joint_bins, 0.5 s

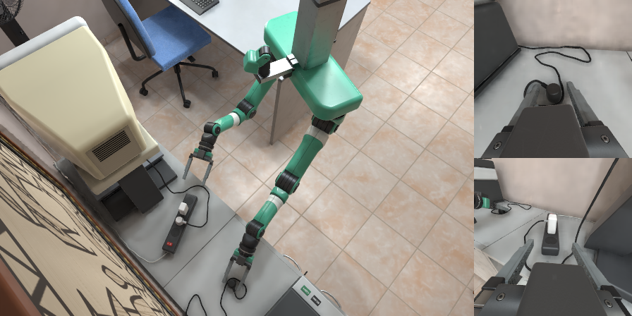R joints -21 42 74 30 -50 -28, 589 126 93, 68 67 -30, 70 -71 0, 80. L joints 30 60 32 -14 -33 16, 615 586 26, 68 54 -49, 62 -78 0, 57. Torso joints 25. Base. Camera 656 784 1534, -18 -42 -89, -91 42 -2

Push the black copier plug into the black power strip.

128 128 127 128 128 128 255 128 128 127 127 129 129 37 128 128 128 128
